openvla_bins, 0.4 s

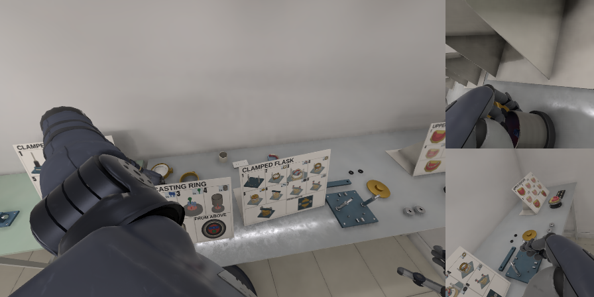R 441 250 347, -27 -23 93, 95 -22 22, 96, tips 15 -12 123, 21 106 124, 4 106 125, -13 107 122, -28 104 102. L -320 198 817, 19 40 90, -85 -39 35, 32, tips 12 -15 124, 18 -78 126, 7 -45 63, -10 -43 56, -22 -42 51. Base. Head 41 49. Camera 787, 0 -66 -75

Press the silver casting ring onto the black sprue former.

128 128 128 128 128 128 255 128 128 128 128 128 128 128 128 128 128 128 128 128 128 128 127 128 128 128 128 128 44 128 128 128 128 128 128 128 128 128 128 128 128 128 128 128 128 128 128 128 128
